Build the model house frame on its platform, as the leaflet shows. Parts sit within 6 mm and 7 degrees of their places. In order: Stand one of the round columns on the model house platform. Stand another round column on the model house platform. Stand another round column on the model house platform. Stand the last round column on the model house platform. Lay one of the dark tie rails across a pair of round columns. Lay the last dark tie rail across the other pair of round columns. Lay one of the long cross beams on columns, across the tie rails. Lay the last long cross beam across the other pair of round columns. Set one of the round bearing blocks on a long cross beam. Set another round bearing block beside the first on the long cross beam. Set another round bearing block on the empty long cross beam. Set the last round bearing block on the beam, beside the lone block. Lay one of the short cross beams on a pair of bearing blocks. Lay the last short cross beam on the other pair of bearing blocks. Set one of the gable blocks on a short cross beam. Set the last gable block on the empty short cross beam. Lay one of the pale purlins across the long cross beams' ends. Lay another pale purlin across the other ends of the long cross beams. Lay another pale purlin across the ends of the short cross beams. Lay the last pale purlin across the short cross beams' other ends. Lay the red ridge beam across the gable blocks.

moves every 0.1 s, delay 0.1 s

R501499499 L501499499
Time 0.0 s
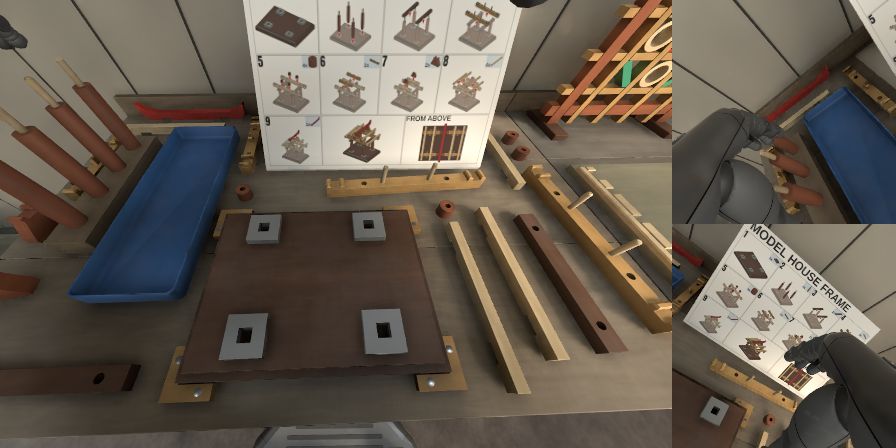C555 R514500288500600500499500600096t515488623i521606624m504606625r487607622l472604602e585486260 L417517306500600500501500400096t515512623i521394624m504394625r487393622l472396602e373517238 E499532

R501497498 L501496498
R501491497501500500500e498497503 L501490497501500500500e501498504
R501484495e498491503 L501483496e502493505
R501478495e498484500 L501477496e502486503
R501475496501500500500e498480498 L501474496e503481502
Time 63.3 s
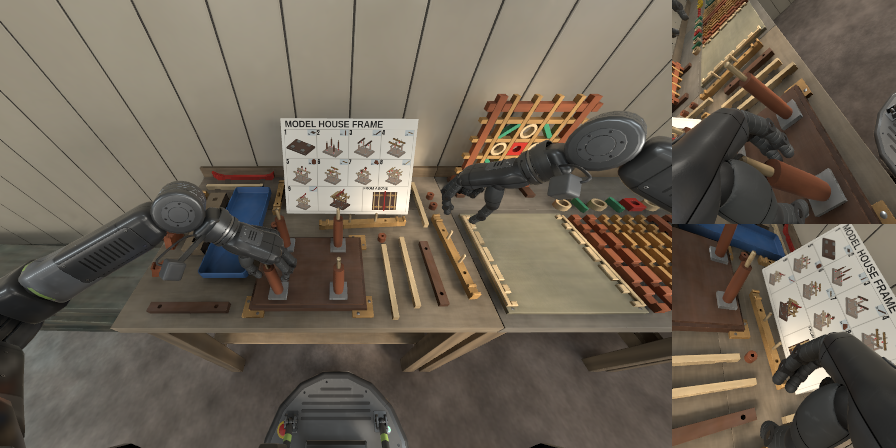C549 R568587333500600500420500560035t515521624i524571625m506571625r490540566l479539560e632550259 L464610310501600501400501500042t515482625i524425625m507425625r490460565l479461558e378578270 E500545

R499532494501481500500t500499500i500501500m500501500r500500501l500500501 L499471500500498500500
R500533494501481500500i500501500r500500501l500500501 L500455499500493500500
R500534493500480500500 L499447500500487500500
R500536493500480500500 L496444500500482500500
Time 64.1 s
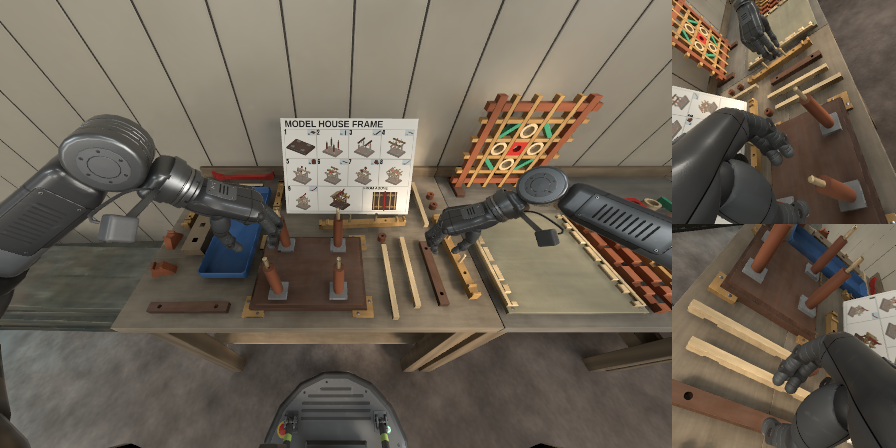C549 R567615329499600500401499511032t515523624i524570625m506571625r490540566l478539560e630559263 L461581311500600501404501472042t515482625i524425625m507425625r490460566l479461559e376566273 E500545

R500530497501492500500e495508507 L465499500500483500500
R500517498501496500500 L461509499500481500500
L462514499500481500500
L464518500500480500500
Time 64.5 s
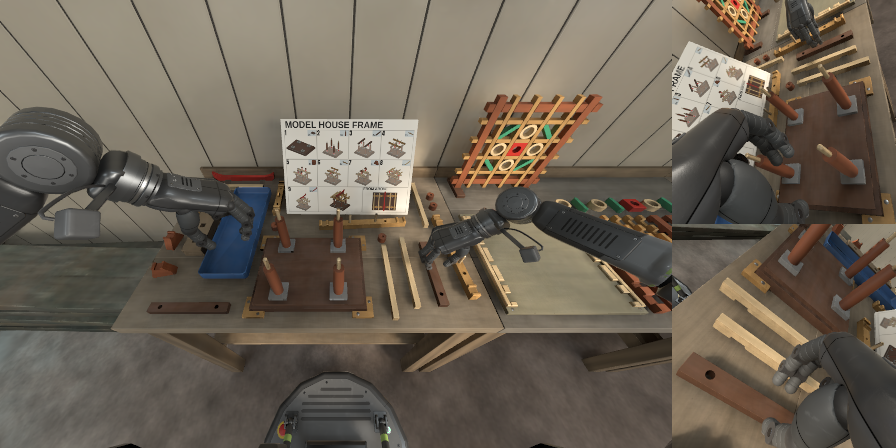C549 R568628328500600500400500498032t515523624i524570625m506571625r490540566l478539560e628563266 L449579312500600501413500451042t515482625i524425625m507425625r490460566l479461559e368561260 E500545

L465518501500480500500
L466520503500480501500
L467520504500480501500
L468521505500480500500
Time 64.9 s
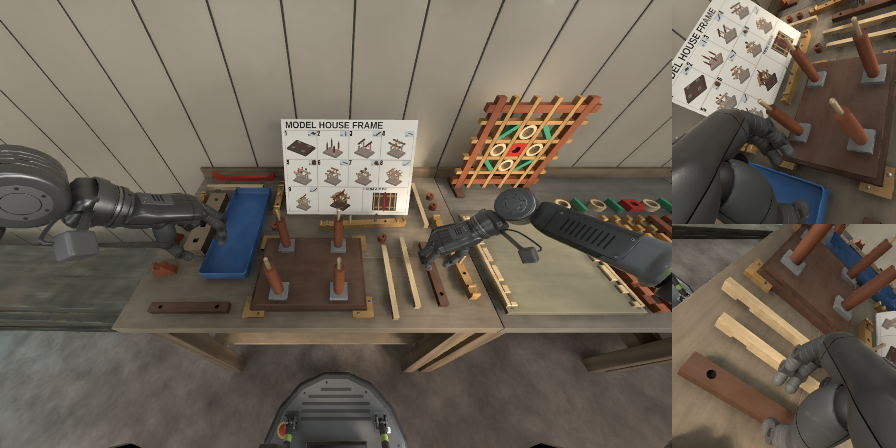C548 R568628328500600500400500497032t515523624i524570625m506571625r490540566l478539560e628563267 L435587312500600500430500429042t515482625i524425625m507425625r490460566l479461559e363554242 E500545

L468523505500480500500
L469526503500480500500
L471528499500480501500
L473531494500480501500
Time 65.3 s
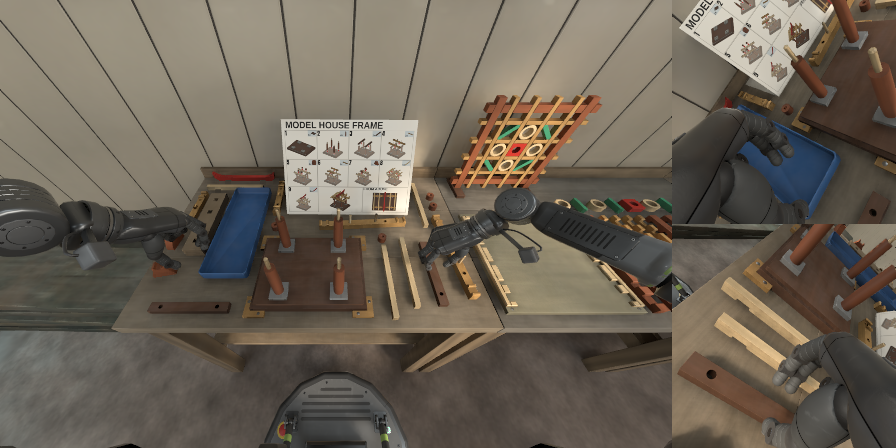C548 R568628328500600500400500498032t515523624i524570625m506571625r490540566l478539560e628563267 L423596314500600500451500413042t515482625i524425625m507425625r490460566l479461559e362547232 E500545

L474534489500480500500
L476537484501480500500
L477538480501480500500
L480539478500481500500
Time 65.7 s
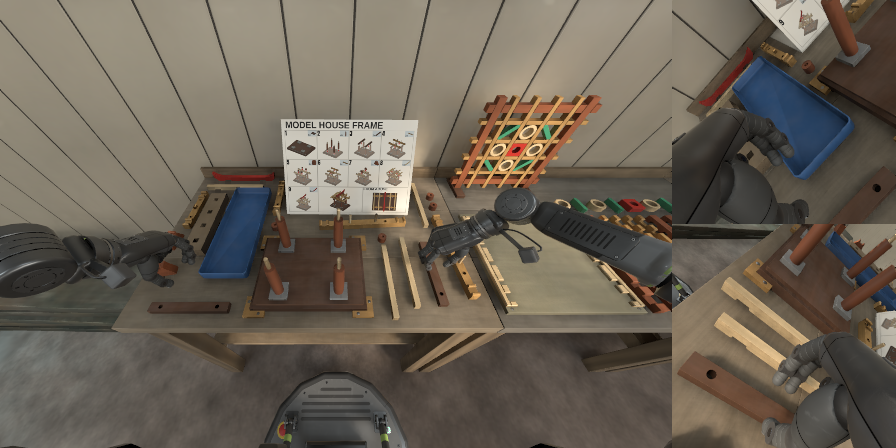C548 R568628328500600500400500498032t515523624i524570625m506571625r490540566l478539560e628563267 L412609311500600500477500403042t515482625i524425625m507425625r490460566l479461559e363540225 E500545

L482538479500484500500
L488533486500489501500
L494525493500494501500
L498514498
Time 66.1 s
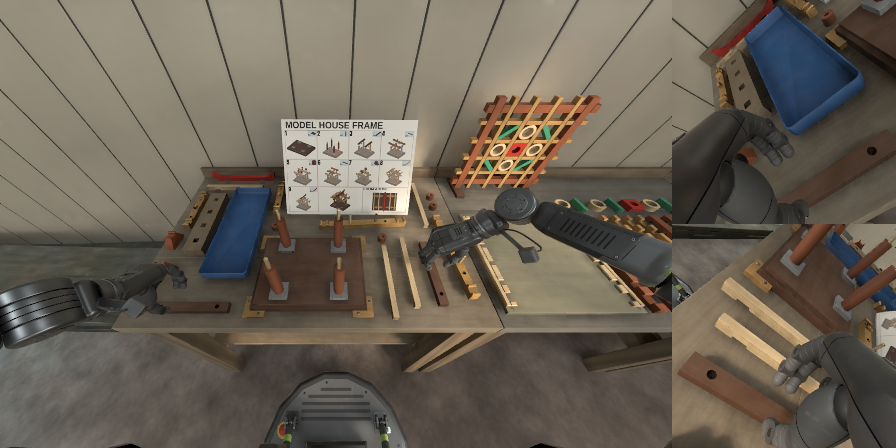C548 R568628328500600500400500498032t515523624i524570625m506571625r490540566l478539560e628563267 L405624303500600500498500400042t515482625i524425625m507425625r490460566l479461559e363538222 E500545

hold
hold
hold
hold
hold
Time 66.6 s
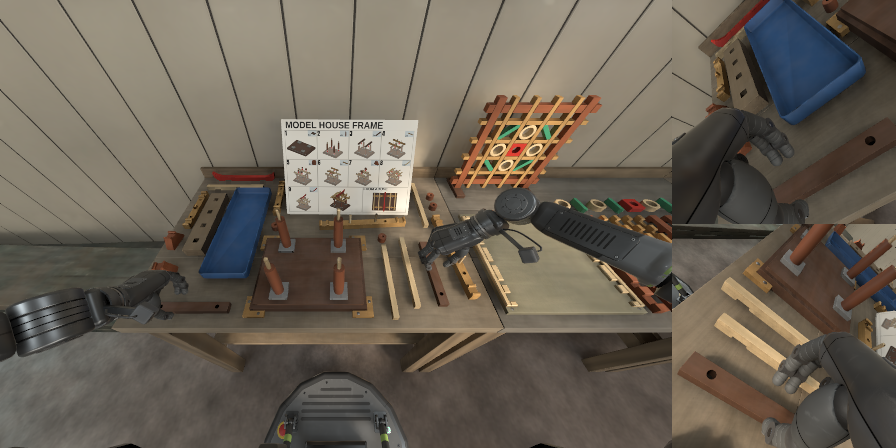C548 R568628328500600500400500498032t515523624i524570625m506571625r490540566l478539560e628563267 L405628302500600500500500400042t515482625i524425625m507425625r490460566l479461559e363540223 E500545

R500500501 L500500502
hold
R500501501
hold
hold
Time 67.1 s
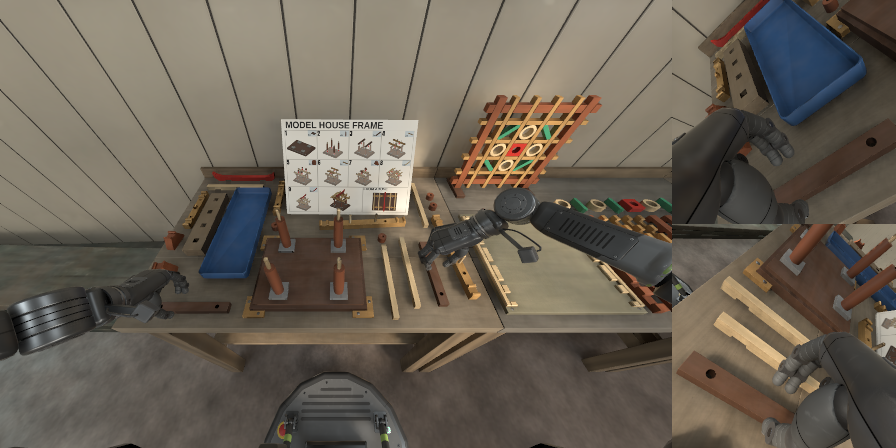C548 R568628328500600500400500498032t515523624i524570625m506571625r490540566l478539560e628563267 L405628303500600500500500400042t515482625i524425625m507425625r490460566l479461559e363540224 E500545

R501499500
R501502500
R501509500499501500500
R501515500
R501518501
